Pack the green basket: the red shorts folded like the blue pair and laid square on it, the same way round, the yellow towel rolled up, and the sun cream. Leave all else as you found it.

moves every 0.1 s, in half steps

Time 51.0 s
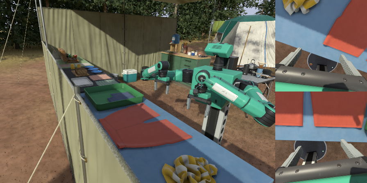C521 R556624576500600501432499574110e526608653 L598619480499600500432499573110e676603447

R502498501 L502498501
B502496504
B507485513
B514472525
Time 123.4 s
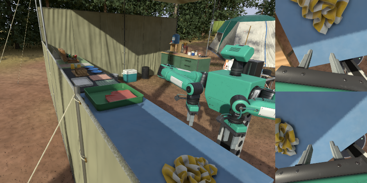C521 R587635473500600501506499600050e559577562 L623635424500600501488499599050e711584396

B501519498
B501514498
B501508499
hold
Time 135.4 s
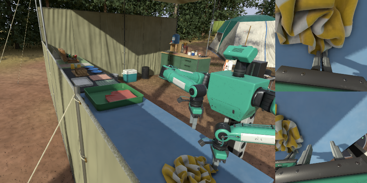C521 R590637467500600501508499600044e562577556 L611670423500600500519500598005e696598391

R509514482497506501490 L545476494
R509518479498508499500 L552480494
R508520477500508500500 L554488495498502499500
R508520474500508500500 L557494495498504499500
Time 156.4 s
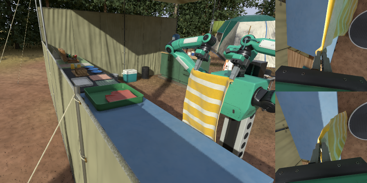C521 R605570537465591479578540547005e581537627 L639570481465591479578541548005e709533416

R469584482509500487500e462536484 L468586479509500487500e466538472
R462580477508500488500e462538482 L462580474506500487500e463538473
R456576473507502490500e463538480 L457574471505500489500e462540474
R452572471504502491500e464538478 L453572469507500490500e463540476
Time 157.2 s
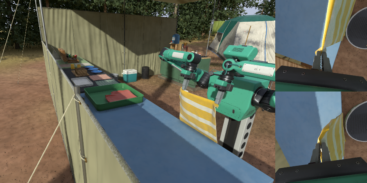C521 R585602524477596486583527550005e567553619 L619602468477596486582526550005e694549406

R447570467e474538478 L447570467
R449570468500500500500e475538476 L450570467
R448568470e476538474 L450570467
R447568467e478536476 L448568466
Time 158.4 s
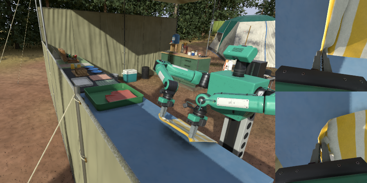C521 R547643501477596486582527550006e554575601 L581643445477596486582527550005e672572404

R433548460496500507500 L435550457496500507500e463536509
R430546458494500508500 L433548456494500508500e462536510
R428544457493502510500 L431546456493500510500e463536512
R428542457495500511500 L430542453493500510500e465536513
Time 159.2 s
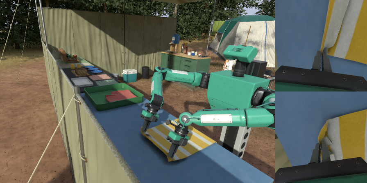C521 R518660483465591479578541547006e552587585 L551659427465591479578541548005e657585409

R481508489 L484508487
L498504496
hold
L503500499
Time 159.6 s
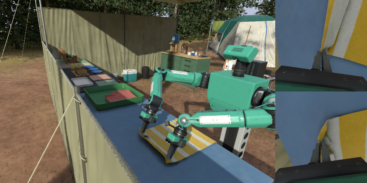C521 R516660483464591478577542547006e552588583 L550660426464591478577542547005e656587410

hold
hold
hold
hold
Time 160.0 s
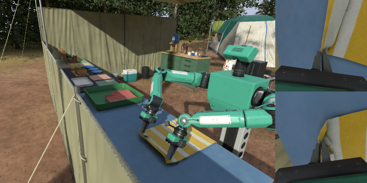C521 R516660483464591478577542547006e552588583 L550660426464591478577542547005e656587410

hold
hold
hold
hold
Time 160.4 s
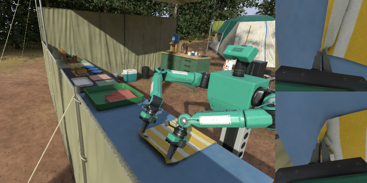C521 R516660483464591478577542547006e552588583 L550660426464591478577542547005e656587410

hold
hold
hold
hold
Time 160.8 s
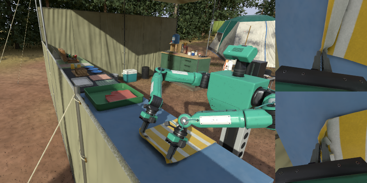C521 R516660483464591478577542547006e552588583 L550660426464591478577542547005e656587410

hold
hold
hold
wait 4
R505492503497502505500 L506492502497500505500
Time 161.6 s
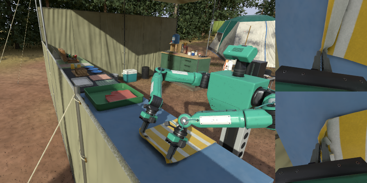C521 R516660483463590478577543547006e552588583 L550660426464590478577543547005e656587410

R508488506492502512500 L509486504492500512500
R513482509489500517500 L514482507488500518500
R517482514487500520500 L518482509487500523500
R520486513487500523500 L520486513488500521500
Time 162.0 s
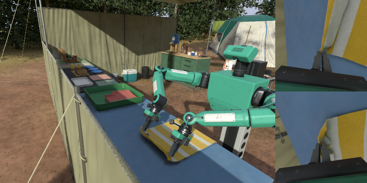C521 R519657485452583471571557542005e552586589 L553657428451582471570557543005e661584407

R522492514487500523500 L523490513487500520500
R523498513488500518500 L523498513488500518500
R522506514490500515500 L523506513491500518500e509506494
R520512513493500514500 L520512513491500513500e506510494
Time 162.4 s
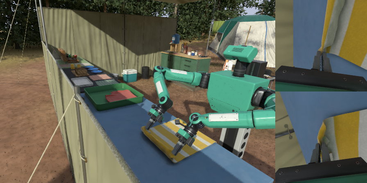C521 R524658487441572464562569537005e552587594 L558658431441572464562569538005e665584405

R520514513494502513500 L520512513492500512500e503516495
R518514512493502510500 L519514511493500510500
R518518512493500510500 L521516509493500510500
R520520513494500508500 L519520511494500508500
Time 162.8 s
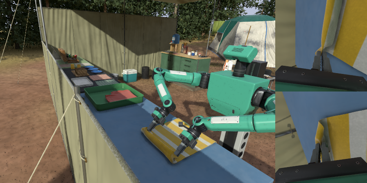C521 R528662490436566461557575533005e551591597 L562661433435566461556575534005e666588403

R518520512496500507500e499512497 L519522511496500507500
R517520511e499510497 L519520511
R519520511 L519520511
R515516510 L515516510
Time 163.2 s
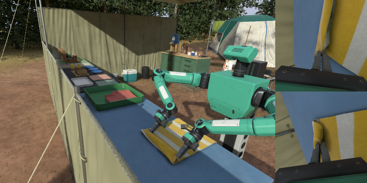C521 R531666492435564460555577532005e551594598 L566666436434564460555577533005e667592402

R509510508 L510512507
R505504503
hold
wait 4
L503498499
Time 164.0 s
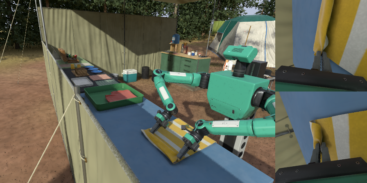C521 R532667492435564460555577532005e551595598 L566667436434564460555577533005e667593402

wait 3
R500496500502500501500
R500496500502500501505
R500494500
R498494499500502500510
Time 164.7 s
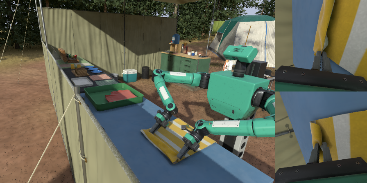C521 R532667492434564460555577533010e551595597 L566667436434564460555577533005e667593402

hold
R499496502502500501500
R490496515
R482496531
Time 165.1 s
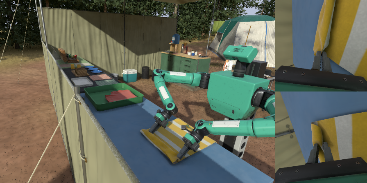C521 R530666493434564461555577533015e551594598 L566667436434564460555577533005e667593402

R479498534
R481498533
R482498531
R483498532
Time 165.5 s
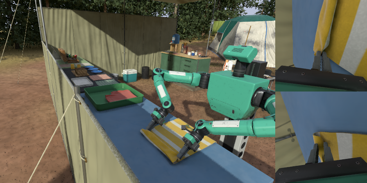C521 R526666500434564461555577533015e551595606 L566667436434564460555577533005e667593402

R485496533e504494527
R488496533501500498504
R491494532
R494490534501500498500
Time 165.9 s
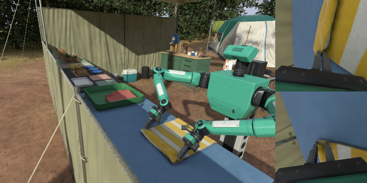C521 R523666507435565461555576534019e553593614 L566667436434564460555577533005e667593402

R495484533502500497500
R497480529504500493505
R501474517507500490500
R501468506509500487507
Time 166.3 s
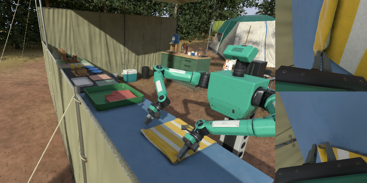C521 R522662513438569463559572536024e554590620 L566667436434564460555577533005e667592402

R499468497512500482500e502458482
R499470490514500478506
R501470484513500477500
R502472482512500479500
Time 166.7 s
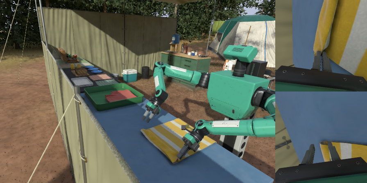C521 R522656511450581470569559542037e555582616 L566667436434564460555577533005e667593402

R502478487510500485500
R504484491507500490500
R503492495503500495500
R503496499501500498506
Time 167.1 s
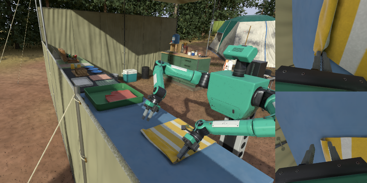C521 R522653509457587475574550545037e555579612 L566667436434564460555577533005e667593402

hold
R502498501500500500497
hold
hold
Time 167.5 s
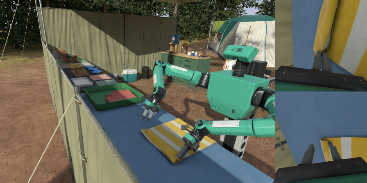C521 R522653509457587475574550545040e555579612 L566667436434564460555577533005e667592402

L503498499500498500503
L501496498500498500505
hold
L500494500500500500505
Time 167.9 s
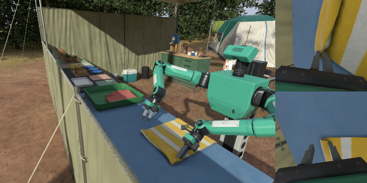C521 R522653509457587475574550545040e555579612 L566667436435564460555577534014e666592402

L498494499
L499496497
L506496484
L516496470
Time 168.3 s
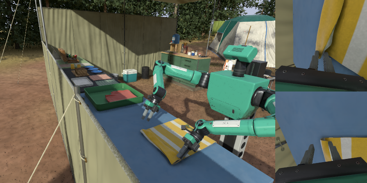C521 R522653509457587475574550545040e555579612 L566666433435564460555577534014e667592402

L521496466
L523498472e525496488
L519498479e521496490
L513498487e514500493
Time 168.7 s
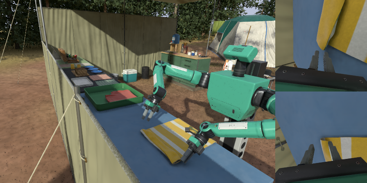C521 R522653509457587475574550545040e555579612 L570666428435564460555577534014e674591399

Le503500499
L504498498
L502498501
hold
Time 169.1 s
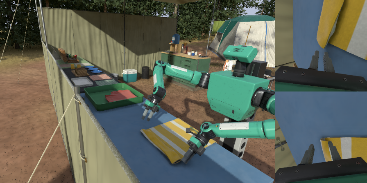C521 R522653509457587475574550545040e555579612 L571666427435564460555577534014e675591398

R500498500500500500504 L502496501501500498505
R497498493502500497500 L498486499504500493500
R496496485504500493500 L493474496509500487509
R494496477507500490500 L490466493512502479500
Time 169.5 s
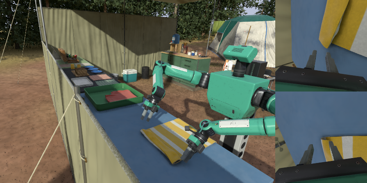C521 R521652507460589477576546546044e554579609 L570663426439570463560571537027e675588399

R493498471506500487500e495496453 L487462494515502474507
R491500467507500486500 L481470497519500472500
R490500464510500485503 L477484499519500472507
R492504458511500483500 L467492507519500472500
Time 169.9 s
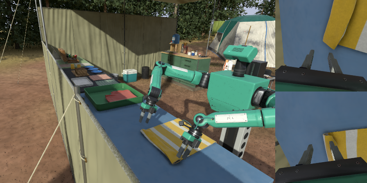C521 R518653499471594483581534549047e553578599 L565658425456586473573551544041e671580402

R494504455509500482500 L457494514519500472506
R496508456509500482500 L450498524516500472500e427508545
R496510456511500483500 L445498528516500472503e418516554
R494512455511500483500 L443498532518500473500e414528560
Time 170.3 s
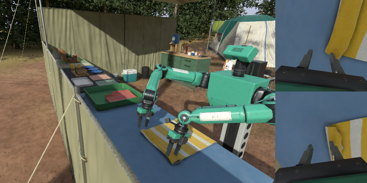C521 R516655489484598491584518551047e553582583 L553658430476596485582528549050e656581411

R494518455511500483505 L444502530518500473500
R495530458509500482500 L446516527516500472500
R492540461508500484500 L453532524516500472500
R492542473508500488500 L466538518513498480500
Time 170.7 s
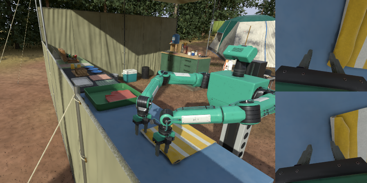C521 R514663480498600498586503552052e556590566 L541663436497600498586504551050e637591428

R497534483504500493500 L481534511508498488500
R502516494 L494518506
R504502498500500500503
L503496499499500502500
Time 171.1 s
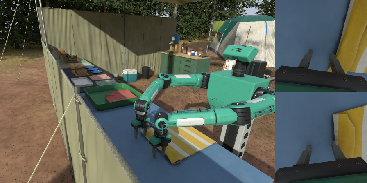C521 R514666478500600500586500552055e557594560 L539666437500600500586500552050e632597434

R502498501500500500494
hold
hold
hold
hold
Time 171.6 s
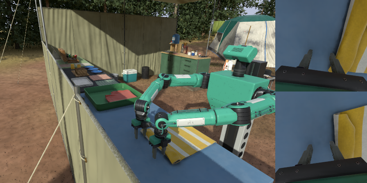C521 R514666479500600500586500552049e557594560 L539666437500600500586500552050e632597434

hold
hold
L504498501
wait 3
R508502503 L508502503
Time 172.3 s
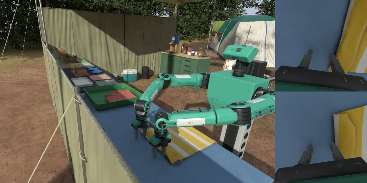C521 R514666479500600500586500552049e557594560 L539666437500600500586500552050e632597434

R511508505502498501500 L514506507
R516508508 L519508511
R521506512 L524506514
R524502514 L528502516e514494483
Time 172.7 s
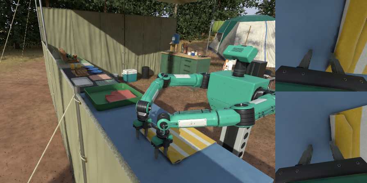C521 R517668480500600500585500552049e556594563 L543668439500600500586500552050e635597430

R528500516 L530498516e511488483
R528498516 L529498517
R528496516 L528496516
R528498516 L528498516
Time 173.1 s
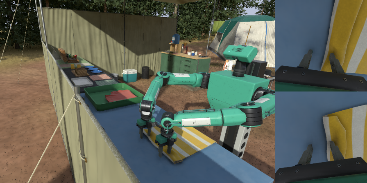C521 R522669483499600500585500552049e555592568 L549668443500600500586500552050e639593425

R528498516 L528498516
R527496518 L528498516
R527496518 L528498516
R528498516e499490516 L527496518
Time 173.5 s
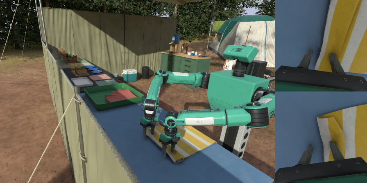C521 R528668487499600500585500552049e554590574 L554668446500600500586500552050e643592421

R529498517 L528496516
R528496516 L528496516
R527496518 L525498517e506494494
R522496514 L520498513e504492498
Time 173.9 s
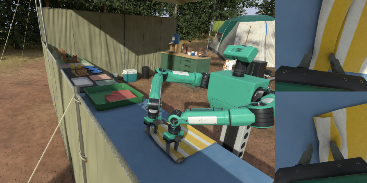C521 R534668490499600500585500552049e553588578 L560668449500600500586500552050e646590419

R515498510 L516498508
R508498506
hold
L502498501
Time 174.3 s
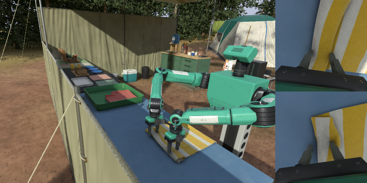C521 R535668492500600500585500552049e553587579 L562668450500600500586500552050e647589418

hold
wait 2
R503498502 L507498504
R507496504 L513500509
R510496507 L520500513
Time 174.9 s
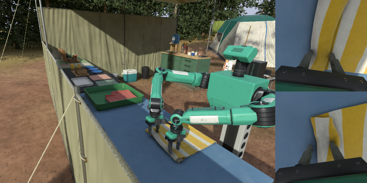C521 R536668492500600500585500552049e553587580 L563668452500600500586500552050e647588418

R514496507498502499500 L525500517
R518496509 L528498516
R521496512500500500500 L526498515
R522498514 L525498517
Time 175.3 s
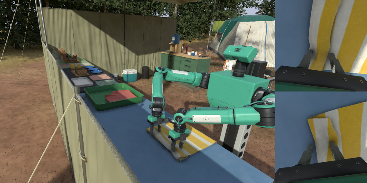C521 R540667494500600500586500552049e553586582 L569668455500600500586500552050e650587415

R522498514 L527498518
R524498514 L528498516e505492496
R524498514 L528498516
R524496514 L528496516
